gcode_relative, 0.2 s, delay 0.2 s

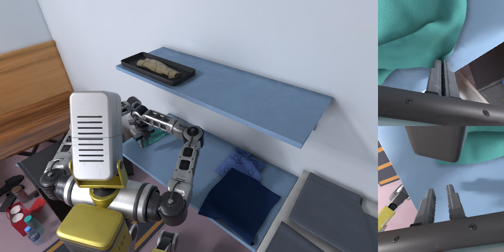R 449 66 62, 4 9 -99, 83 -55 -1, 20. L 593 142 15, 9 -4 -100, -16 99 -6, 3. Base. Camera -331 -388 873, 75 20 -63, 24 -97 -3

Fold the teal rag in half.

T2 G91 G1 X-1.1 Y4.4 Z7.4 A0.3 B1.3 C3.7 S0.2
